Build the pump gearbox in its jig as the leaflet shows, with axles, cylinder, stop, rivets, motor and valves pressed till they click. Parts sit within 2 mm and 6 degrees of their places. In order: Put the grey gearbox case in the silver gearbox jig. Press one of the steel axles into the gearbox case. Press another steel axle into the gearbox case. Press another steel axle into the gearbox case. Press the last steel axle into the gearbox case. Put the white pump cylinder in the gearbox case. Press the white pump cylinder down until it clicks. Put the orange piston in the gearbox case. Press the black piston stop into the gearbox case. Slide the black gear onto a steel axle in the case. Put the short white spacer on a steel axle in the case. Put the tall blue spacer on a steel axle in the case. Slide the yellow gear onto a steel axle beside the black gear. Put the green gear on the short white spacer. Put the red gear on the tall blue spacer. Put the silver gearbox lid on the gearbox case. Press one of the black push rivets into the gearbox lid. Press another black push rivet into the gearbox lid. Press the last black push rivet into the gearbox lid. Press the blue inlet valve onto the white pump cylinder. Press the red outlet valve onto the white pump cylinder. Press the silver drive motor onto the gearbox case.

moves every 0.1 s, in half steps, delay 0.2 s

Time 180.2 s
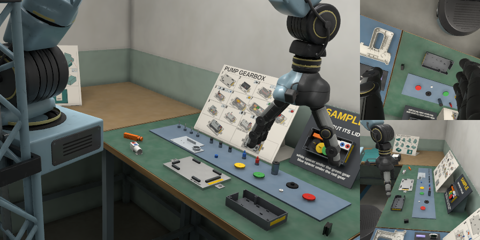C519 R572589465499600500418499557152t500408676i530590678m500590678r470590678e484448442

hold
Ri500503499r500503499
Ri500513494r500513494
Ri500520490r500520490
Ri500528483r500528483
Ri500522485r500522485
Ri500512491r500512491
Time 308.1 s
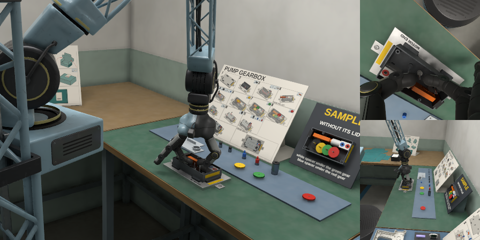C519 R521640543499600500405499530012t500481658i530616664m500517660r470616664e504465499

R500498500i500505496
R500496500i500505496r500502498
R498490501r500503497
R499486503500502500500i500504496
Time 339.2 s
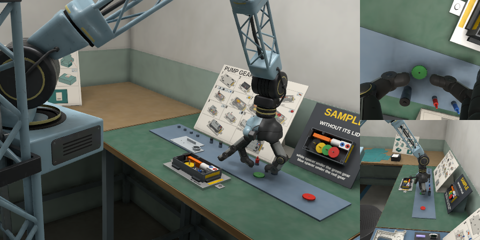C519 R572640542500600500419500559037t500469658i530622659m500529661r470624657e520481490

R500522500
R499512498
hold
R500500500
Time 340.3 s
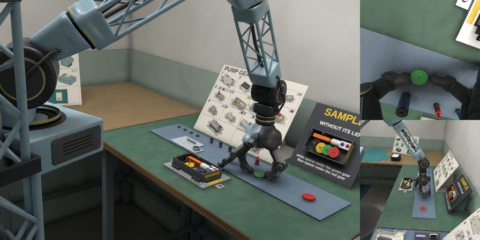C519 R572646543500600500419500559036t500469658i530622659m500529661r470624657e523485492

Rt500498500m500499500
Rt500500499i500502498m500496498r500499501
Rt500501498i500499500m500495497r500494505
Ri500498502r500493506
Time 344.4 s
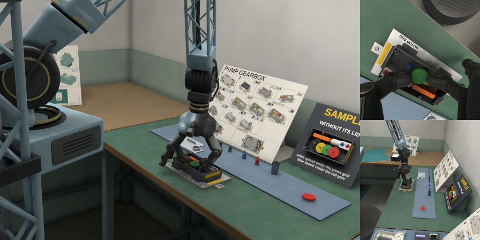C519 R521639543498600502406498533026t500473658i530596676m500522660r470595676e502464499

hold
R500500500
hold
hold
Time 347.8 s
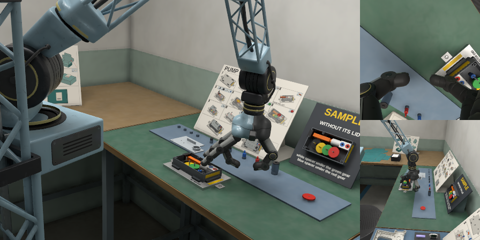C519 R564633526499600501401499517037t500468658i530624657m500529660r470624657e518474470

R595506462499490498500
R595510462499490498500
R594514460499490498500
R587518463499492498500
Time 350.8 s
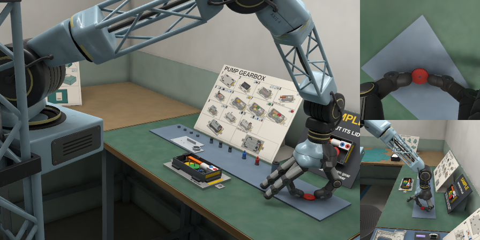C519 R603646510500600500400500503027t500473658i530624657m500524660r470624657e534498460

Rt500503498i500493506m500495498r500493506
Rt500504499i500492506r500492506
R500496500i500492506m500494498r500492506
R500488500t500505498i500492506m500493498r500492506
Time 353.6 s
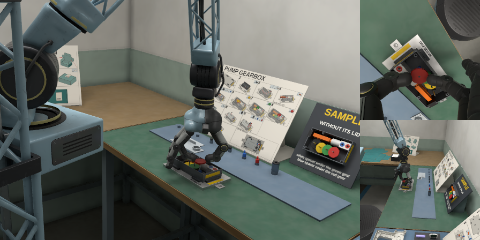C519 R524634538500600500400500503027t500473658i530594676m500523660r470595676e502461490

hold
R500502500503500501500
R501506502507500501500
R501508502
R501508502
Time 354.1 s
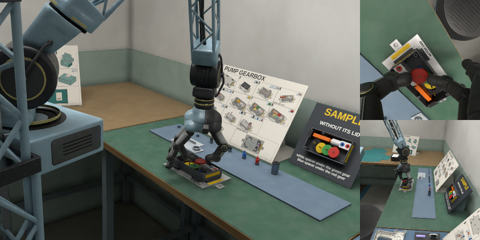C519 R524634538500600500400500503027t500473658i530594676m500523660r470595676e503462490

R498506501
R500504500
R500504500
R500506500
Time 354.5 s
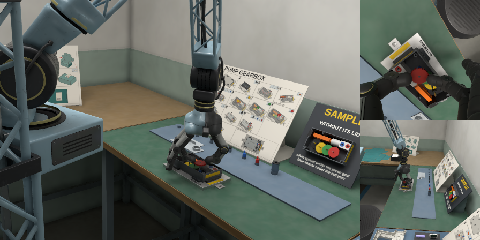C519 R524636539499600503400499503027t500473658i530594676m500523660r470595676e504463489

R500506500
R500508500
R500510500
R500512500
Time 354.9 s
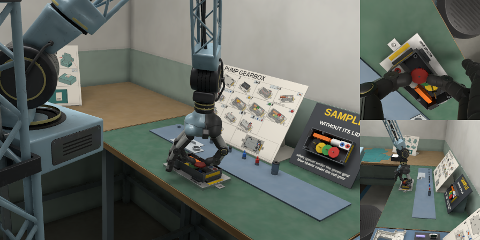C519 R525637538499600503400499503027t500473658i530594676m500523660r470595676e504463490

R500508500
hold
R500500500
hold
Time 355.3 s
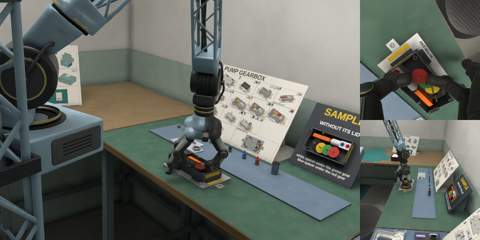C519 R525639538499600503400499503027t500473658i530594676m500523660r470595676e505465491

hold
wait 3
Rt500504498m500494498
Rt500501499m500498499
R500498500t500499500m500501500
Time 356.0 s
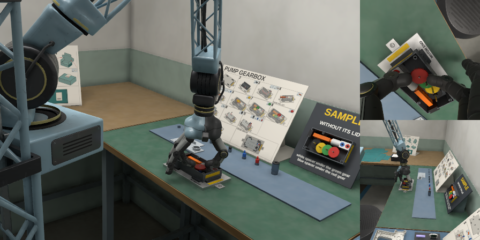C519 R525639539499600503400499503027t500473658i530594676m500523660r470595676e505465492

hold
Rt500498500
Rt500497500i500510495m500504500r500510495
Rt500496500i500516492m500505500r500517491
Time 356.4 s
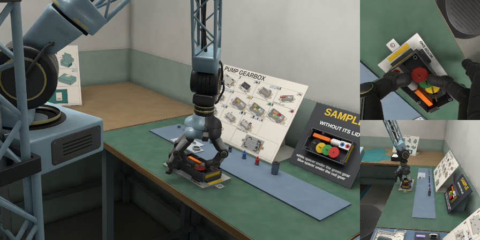C519 R525639539499600503400499503028t500472658i530594676m500523660r470595676e505464491

Rt500497500i500521488r500517490
Ri500515490m500503500r500516489
Ri500512491r500513490
Ri500509494
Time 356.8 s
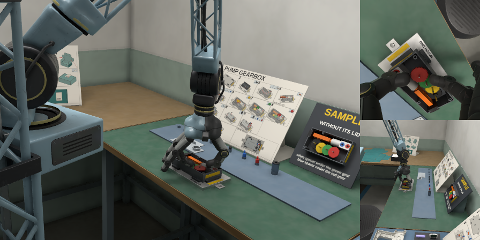C519 R525639539499600503400499503036t500469658i530612667m500528660r470611667e505464491

R500498500i500505496r500506496
R500496500i500504497r500503498
R500490500
R498484501t500501500r500501499
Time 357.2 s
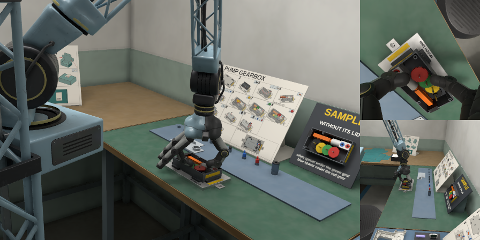C519 R525639539499600503400499503037t500468658i530622659m500529660r470623658e505464491

R499480512501506502500i500501499
R500480527501516502500
R500484545500526504500
R497486557500532504500
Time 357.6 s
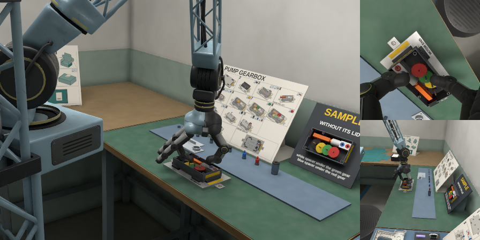C519 R525635540499600503400499506037t500469658i530624657m500529660r470624657e504463489

R499490561500536504500
R500494563501536506500
R500496563503536505500
R500496563503536505500
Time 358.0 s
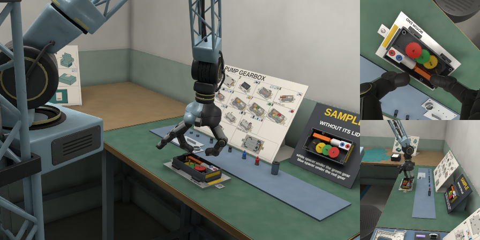C519 R524632552497600504405496531037t500469658i530624657m500529660r470625657e503463495

R498498564503538505500
R500500563503538505500
R500502563503536505500
R499502561504536504500
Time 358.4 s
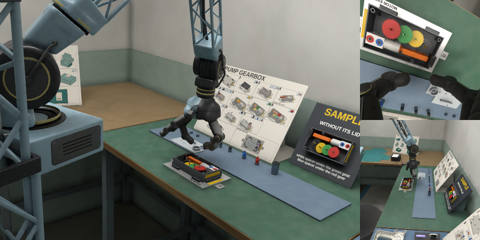C519 R524632566494600506418491556037t500469658i530624657m500529660r470625657e503466502

R499506561504536504500
R499508561504536504500
R501510560504536503500
R499514556504532503500
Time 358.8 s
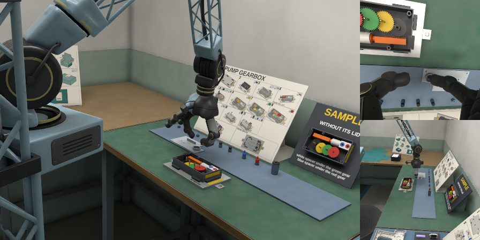C519 R524633579492599510437487576037t500469658i530624657m500529660r470625657e502469510

R497518544504524503500
R500520527503514501500
R501512511502506499500
R499504503502502499500
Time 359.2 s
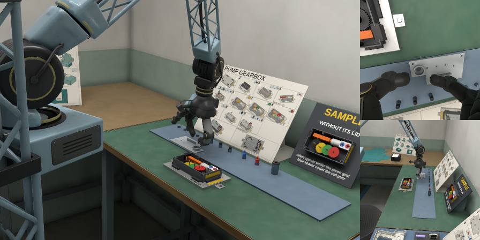C519 R524636590493599513455485588037t500469658i530624657m500529660r470625657e502473518

hold
hold
hold
R501518502500498500500t500501500m500498500
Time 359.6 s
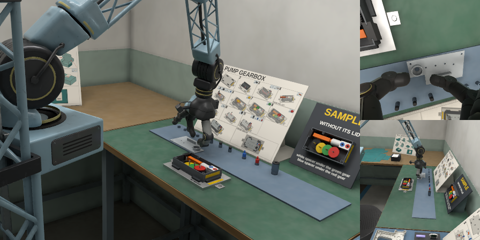C519 R524637591493599514456484589037t500469658i530624657m500529660r470625657e502474520

R503534501t500502499i500499501m500497499r500499501
R503538501t500501500i500501500m500499500r500500499
R503528501r500500499
R500516500r500501499
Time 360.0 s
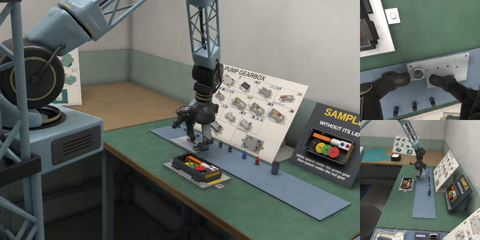C519 R524642591493599514456484588034t500470658i530624657m500527660r470624657e503477521

R500506500
hold
hold
Rt500504500m500497500
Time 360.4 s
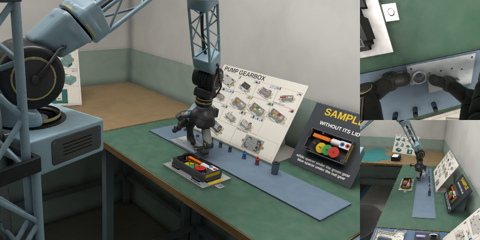C519 R525645591493599514456484588034t500470658i530623658m500528660r470625656e505480523

Rt500505500m500495500
Rt500505500
Rt500504500m500495500
Rm500495500
Rt500503500m500495500
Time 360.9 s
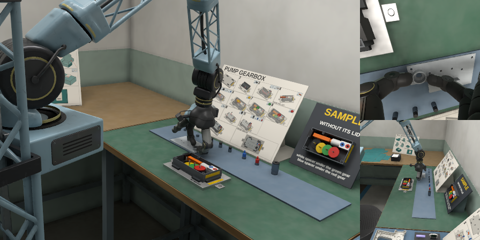C519 R525645591493599514456484588025t500474658i530623658m500523660r470625656e505480523

Rt500503500m500500501
Rt500502498i500500499m500495498r500498502
Rt500501498i500498501r500495505
Rt500502498i500498502m500493497r500494505
R500496500r500494505
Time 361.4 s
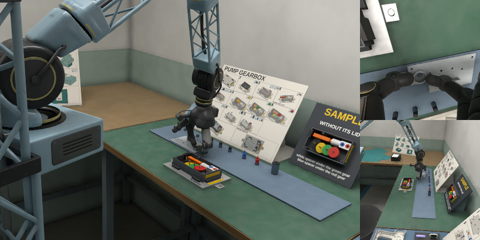C519 R525645591493599514456484588021t500476659i530623659m500521661r470625657e505480523

R500488500t500504498i500501499
R502474495i500499500m500493497r500495504
R501460484t500505498i500498502m500492496r500495504
R504452462i500495503m500491496r500495504
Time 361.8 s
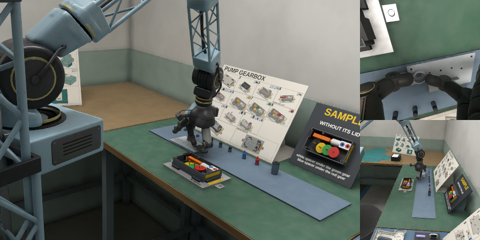C519 R525644591493599514456484588021t500476658i530619662m500520660r470618662e504479522

R504452436t500506498i500493505m500490495r500496502
R505460417
R505470408500498500500t500507497i500493504m500488494r500497502
R506480405i500494504m500487494r500495503
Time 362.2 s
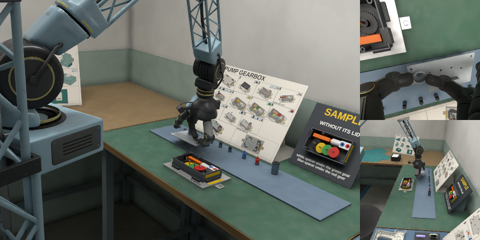C519 R525634581493599514456484588021t500476658i530613666m500520660r470611667e501468510

R506486405t500508496i500494504m500486493r500494504
R507492403
R507498403t500509496i500496502m500485492r500495503
R507504403
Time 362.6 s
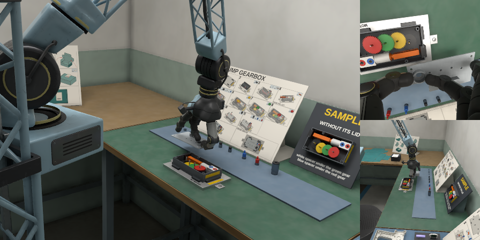C519 R526630563494599515455484588020t500476658i530607670m500520661r470607670e501463499

R507508407498498501500t500510495i500496502m500484491r500495502
R505512421i500496502m500483490r500496502
R503518443t500511495i500495502m500482490r500496502
R502518468i500495502m500481490r500496502
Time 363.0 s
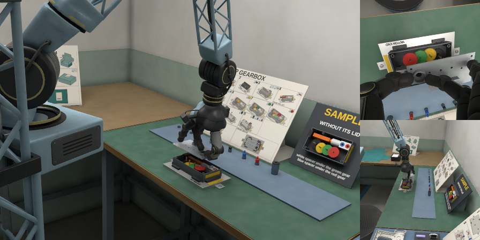C519 R528630542493599515454484587020t500476658i530603672m500520661r470602673e502460485

R501510488
Ri500498501r500497502
R500500500
hold
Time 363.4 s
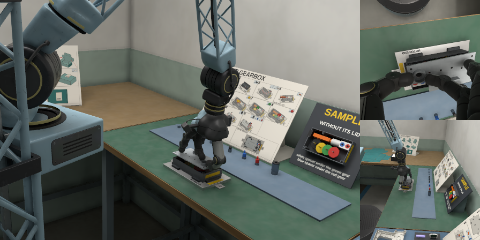C519 R528633534493599514454484587020t500476658i530597675m500520661r470597675e504461481

Ri500498501r500498500
hold
R500500500
R500502500502502499500
R499506498503504496500
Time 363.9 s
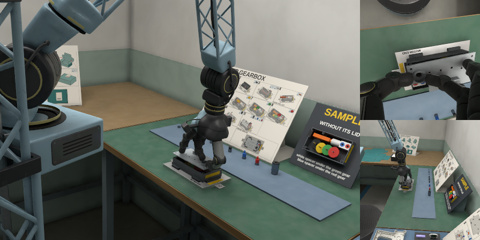C519 R528633534493599514454484587020t500476658i530595676m500519661r470594676e504461481

R499506498504504496500
R500506500
R499504498
R499504498
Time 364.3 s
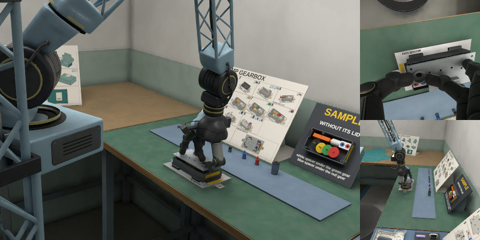C519 R528634534495599516456484588020t500476658i530595676m500519661r470594676e504461481

R500504500
R500506500
R500506500
R498506501
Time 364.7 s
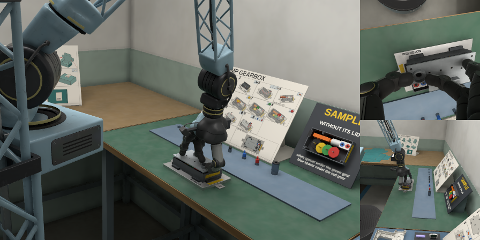C519 R528635534496599516456483588020t500476658i530595676m500519661r470594676e505462481

R498506501
R500504500
hold
R500500500
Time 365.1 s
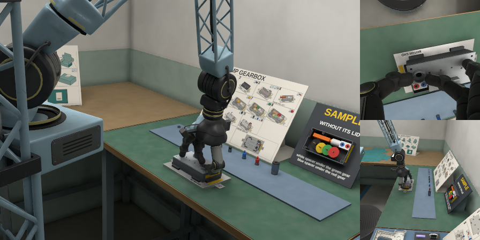C519 R528637534496599516456483588020t500476658i530595676m500519661r470594676e506463482

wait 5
Rt500506497m500489494
Rt500501500m500499500
Rt500499500m500501500
hold
Rt500498500m500502500
Rt500498500
Rt500496500i500502499m500504500r500502499
Rt500497500i500509496r500509496
Rt500499500i500519490r500516492
Rt500501499i500520488m500501499r500521487
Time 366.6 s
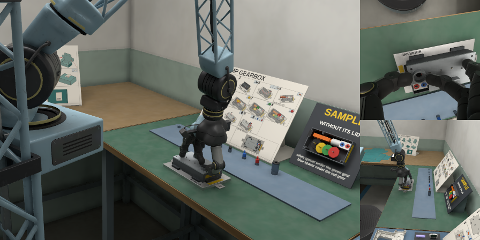C519 R528637534496599516456483588025t500474658i530595676m500522661r470595676e506463482

Ri500516489r500519488
R500498500t500501500i500512490r500513490
R500496500t500501500i500509493r500508493
R500494500r500505496
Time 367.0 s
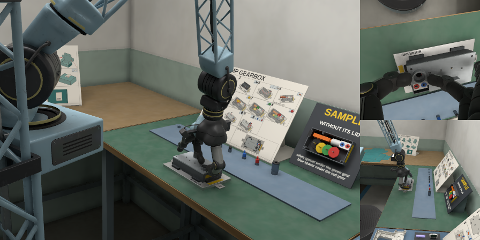C519 R528637534496599516456483588028t500473658i530617663m500524660r470618662e506463482

R500490500i500503498
R499484498
R500478509499498498500
R504476531497490499500
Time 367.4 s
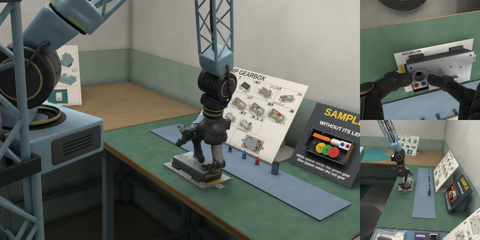C519 R528636534496599517456483588027t500473658i530625657m500524660r470625657e505462481

R508478561496482500500
R512484586495476498500
R513488603495470498500
R514492609494468496500
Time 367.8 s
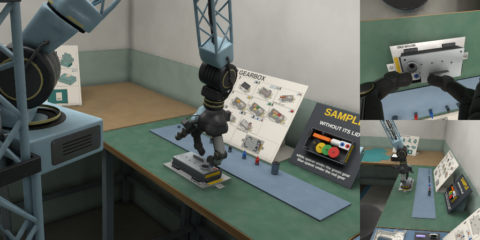C519 R529631540495599515449485585027t500473658i530625657m500524660r470625657e503460484

R517496606494468496500
R514498605496468496500
R514500605496468496500
R515502606496468496500
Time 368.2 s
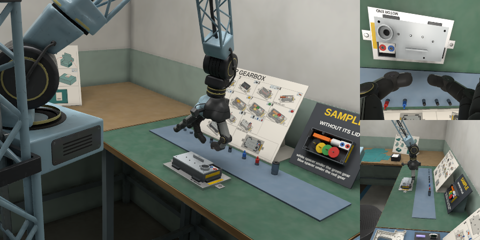C519 R532629563494599509431490571027t500473658i530625657m500524660r470625657e504465498

R513506607495468494500
R512510606496470493500
R512512604496470493500
R514518600497470495500
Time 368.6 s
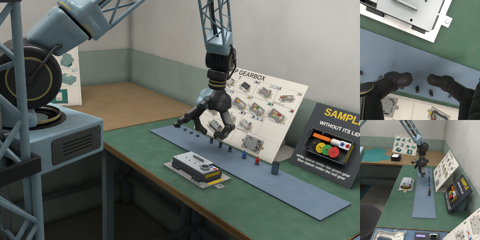C519 R536630585495600503415494553027t500473658i530625657m500524660r470625657e507475512

R512524588499474494500
R508528561500482496500
R504522534500488496500
R504512512
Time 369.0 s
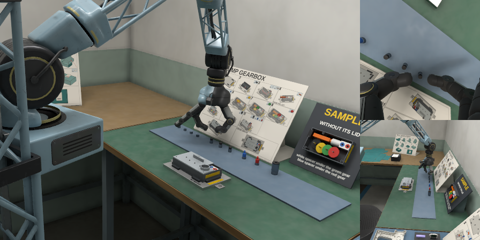C519 R539634607498600500406499533027t500473658i530625657m500524660r470625657e509487526

hold
hold
hold
hold
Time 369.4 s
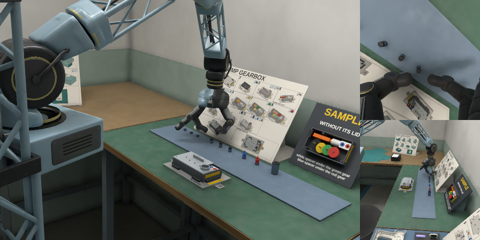C519 R539637611500600499404500528027t500473658i530625657m500524660r470625657e509491530

R500514500t500501500m500499500
R503528501501500502500t500505500m500495500
R503532501
R503524501m500495500
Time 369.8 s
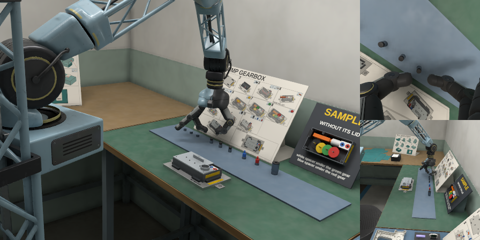C519 R539638611500600500404500528027t500474658i530625657m500524660r470625657e509491530

R500512500t500503500m500496500
R500504500t500503500
Rt500500499m500498499
Rt500503498i500497502m500493497r500497502
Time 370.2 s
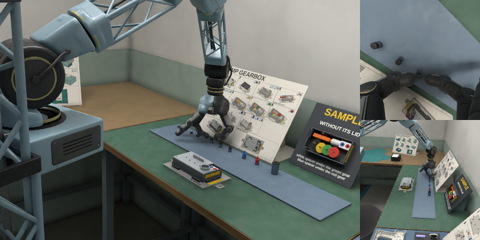C519 R540643611500600500404500528017t500478658i530625657m500519660r470625657e511495531

Rt500501500i500500499m500500501r500500499
Rt500502499i500499500m500496498r500499500
Rt500500501i500503498m500501502r500503498
Rt500504501m500496501
